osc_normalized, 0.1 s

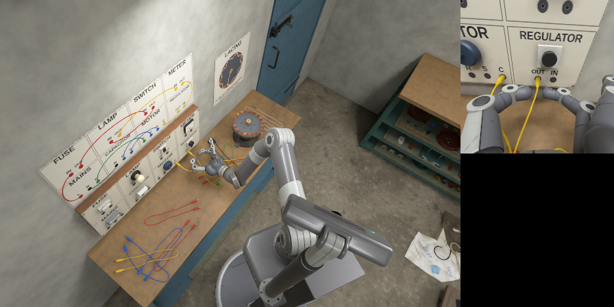R 718 180 956, 84 51 -16, 52 -85 0, 17, tips 0 -22 158, 30 122 160, 0 19 160, -30 121 159. Base. Camera -116 444 2381, 46 -26 -85, -39 -92 7

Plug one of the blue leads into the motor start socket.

[-0.114, -0.043, 0.023, -0.018, -0.002, 0.064, 0.77, 0.000, 0.000, 0.000, 0.000, 0.000, 0.000, 0.000, 0.000, 0.000, 0.000, 0.000, 0.000, 0.000, 0.000, 0.000]
